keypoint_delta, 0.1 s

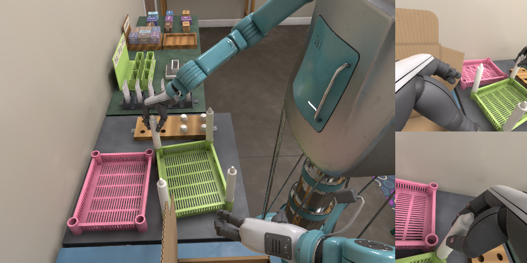R -152 596 672, -15 96 -26, -88 -1 47, 15, tips 16 31 124, 21 60 125, 4 61 125. L 96 477 277, -4 67 74, 100 1 4, 96, tips 15 12 123, 21 -106 124, 4 -106 125. Base. Camera 742, -1 68 74, 100 1 0

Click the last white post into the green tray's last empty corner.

R501512500489501508514501494t506547472i498466481m501483491 L500500500
